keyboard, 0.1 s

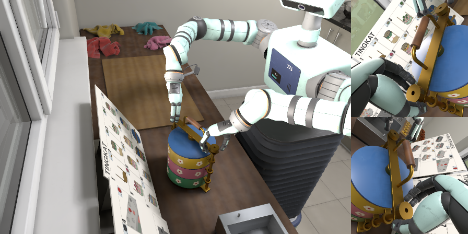R 32 584 743, 0 100 1, -4 1 -100, 35, tips 13 15 104, 17 64 105, 4 63 106. L 150 584 593, 0 100 0, 100 0 4, 34, tips 13 -16 105, 18 -63 106, 3 -63 106. Base. Camera 796, 3 62 78, 100 -5 0

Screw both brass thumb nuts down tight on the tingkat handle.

R> x1 thumb 0 1 0 index 0 -1 0 middle 0 -2 0 L> x2 thumb 0 -3 0 index 0 3 0 middle 0 2 0
